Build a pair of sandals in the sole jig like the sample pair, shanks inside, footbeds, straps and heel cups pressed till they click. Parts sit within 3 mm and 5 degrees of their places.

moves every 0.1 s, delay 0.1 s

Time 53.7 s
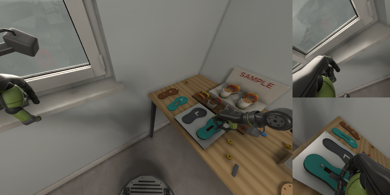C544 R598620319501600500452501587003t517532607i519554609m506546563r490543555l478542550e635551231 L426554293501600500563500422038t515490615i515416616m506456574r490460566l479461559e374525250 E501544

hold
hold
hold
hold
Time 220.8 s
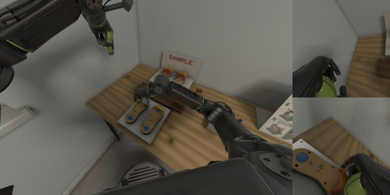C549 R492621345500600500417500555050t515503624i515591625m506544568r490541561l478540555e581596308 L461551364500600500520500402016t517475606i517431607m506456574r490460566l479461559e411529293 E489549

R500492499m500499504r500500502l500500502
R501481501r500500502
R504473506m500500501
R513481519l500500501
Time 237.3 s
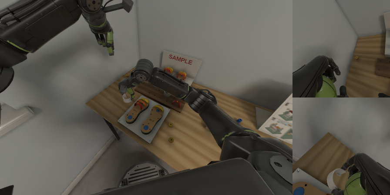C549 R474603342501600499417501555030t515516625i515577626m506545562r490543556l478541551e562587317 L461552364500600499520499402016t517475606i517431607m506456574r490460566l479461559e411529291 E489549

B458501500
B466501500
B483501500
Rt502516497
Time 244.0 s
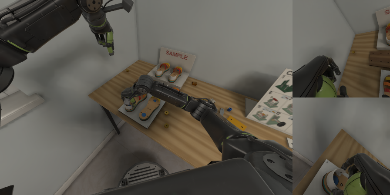C549 R474619343499600501416499555029t517515624i517575625m506545562r490543556l478541550e565596313 L461552364500600500520500402016t517475606i517431607m506456574r490460566l479461559e411530293 E489549

hold
R499499500502501500500
R499499501503503499500
R499500501
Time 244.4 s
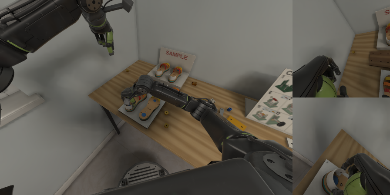C549 R474619343499600502417498555029t517515624i517575625m506545562r490543556l478541550e565596313 L461552364500600500520500402016t517475606i517431607m506456574r490460566l479461559e411530293 E489549

R500501500501501500500
R500502500
R500502499t502535490i502468490
Rt500512498i500489498
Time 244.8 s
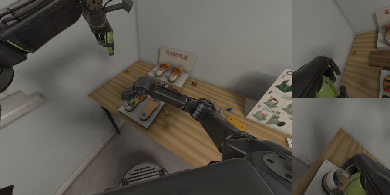C549 R474620344500600503418498557029t517515624i517575625m506545562r490543556l478541550e565596313 L461552364500600500520500402016t517475606i517431607m506456574r490460566l479461559e411530293 E489549

Rt500499500i500501500
R501500500t501497500i502503500
Rt501495500i501505500
Rt500492499i500509500m500499505r500498503l501498502
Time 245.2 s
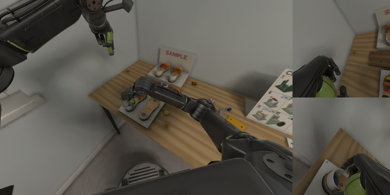C549 R474621344500600503418498557033t516513624i517577625m506545562r490543556l478541550e565596313 L461552364500600500520500402016t517475606i517431607m506456574r490460566l479461559e411530293 E489549

Rt499495500i499507500m500499506r500499503l501498505
Rt498499500i498502500m500500506r500498506l501499504
Rm500500506r500499503l501500506
R500496499t499503500m500500506
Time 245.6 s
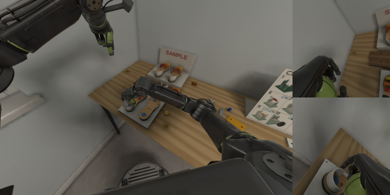C549 R474621344500600503418498557042t516507624i516585625m506544568r490542559l478539554e565597313 L461552364500600500520500402016t517475606i517431607m506456574r490460566l479461559e411530293 E489549

R500491499t500495500i500506500r500500502l500500504
R500476499t500493500i500508500
R503462501r500500502
R516461507r500500502
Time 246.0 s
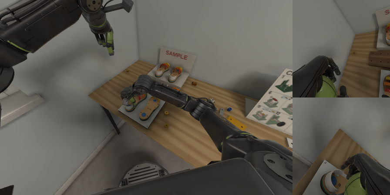C549 R474616344500600503418498557046t515505624i515589625m506544574r490541563l478539559e564594314 L461552364500600500520500402016t517475606i517431607m506456574r490460566l479461559e411530293 E489549

R531469513r500500502
R543486518
R548500521499499500500r500499501
R550507522r500499501
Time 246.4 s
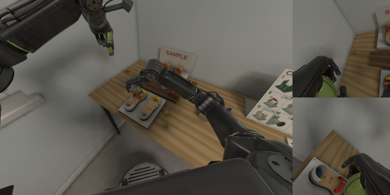C549 R486604349500600504418498557051t515502624i515591625m506544574r490541565l478540559e573588316 L461552364500600500520500402016t517475606i517431607m506456574r490460566l479461559e411530293 E489549

R550507523e537494487
R549507523499500499500
R549507522
R549508522499499500500
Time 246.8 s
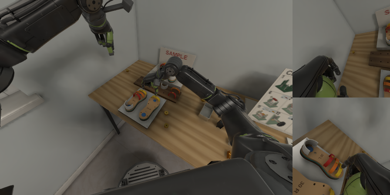C549 R508607359500600502418499557051t515502624i515591625m506544574r490540566l478540559e588586310 L461552364500600500520500402016t517475606i517431607m506456574r490460566l479461559e411530293 E489549

R549507522
R548507522
R548507522499500500500
R548506522
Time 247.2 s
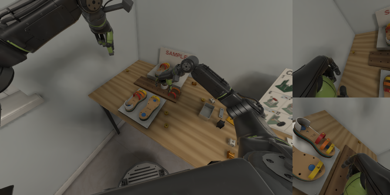C549 R530610370500600501417499556051t515502624i515591625m506544574r490540566l478540559e599584304 L461552364500600500520500402016t517475606i517431607m506456574r490460566l479461559e411530293 E489549

R547507522
R541509519500499499500
R533510515
R517506508
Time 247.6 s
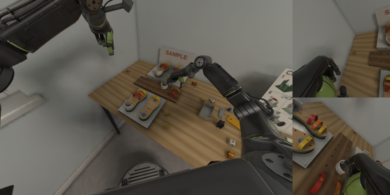C549 R550615379500600500417500556051t515502624i515591625m506544574r490540566l478540559e602582302 L461551364500600500520500402016t517475606i517431607m506456574r490460566l479461559e410530293 E489549

R505502501
hold
hold
hold
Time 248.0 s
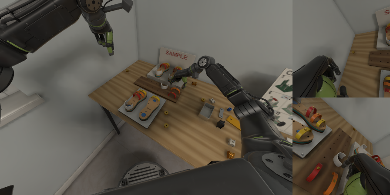C549 R555617381500600500417500555051t515502624i515591625m506544574r490540566l478540559e602582302 L461552364500600500520500402016t517475606i517431607m506456574r490460566l479461559e410530293 E489549

hold
R499498499
R498498499
hold
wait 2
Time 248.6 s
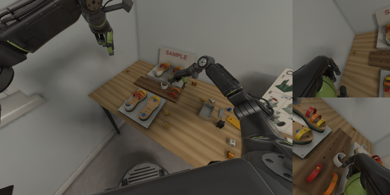C549 R554616381500600500417500555051t515502624i515591625m506544574r490540566l478540559e602582302 L461552364500600500520500402016t517475606i517431607m506456574r490460566l479461559e410530293 E489549

R499509499
R499519499500501500500
R499521499
R499517499
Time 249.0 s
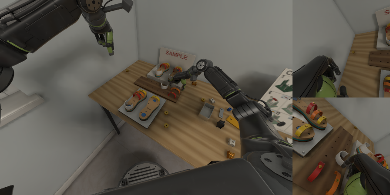C549 R554622381500600500417500556051t515502624i515591625m506544574r490540566l478540559e602584301 L461552364500600500520500402016t517475606i517431607m506456574r490460566l479461559e410530293 E489549

R499513498
R499509498
R499504499
hold
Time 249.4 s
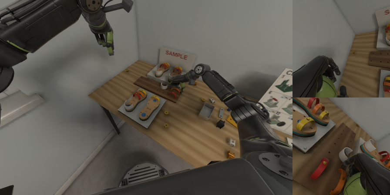C549 R554628381500600500417500556051t515502624i515591625m506544574r490540566l478540559e601587300 L461552364500600500520500402016t517475606i517431607m506456574r490460566l479461559e410530293 E489549

hold
Rt500507500i500493500
Rt500513500i500487500
Ri500487500
Rt500501500i500499500
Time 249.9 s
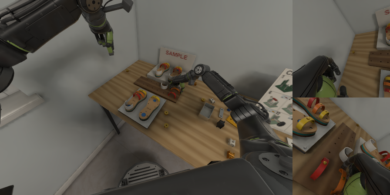C549 R554628381500600500417500556042t515507624i515585625m506544574r490540566l478540559e601587300 L461552364500600500520500402016t517475606i517431607m506456574r490460566l479461559e410530293 E489549

Rt501508500i501492500m500500499r500500499l501500499
Rt501517499i501484499m500500497r500500497l501500497
Rt501522498i502478498
Rm500500497r500500497
Rt501523497i502477497m500500497r500500497l500500498
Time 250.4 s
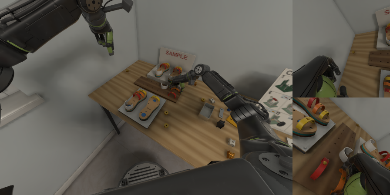C549 R554628381500600500417500556040t515509624i515583625m506544571r490540563l479540557e601587300 L461552364500600500520500402016t517475606i517431607m506456574r490460566l479461559e410530293 E489549

R499497499m500500497l500500498
R499494499m500500497r500500497l500501498
R500492499m500500497r500500497l501501498
R499489498
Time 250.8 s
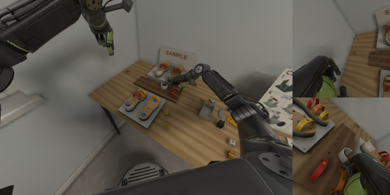C549 R554627381500600500417500556039t515509624i515583625m506544567r490540560l479540554e601586300 L461552364500600500520500402016t517475606i517431607m506456574r490460566l479461559e410530293 E489549

R497481497m500500497r500501498l500501498
R494473495
R482472486
R469475477m500501498r499501499l500501498e504493500
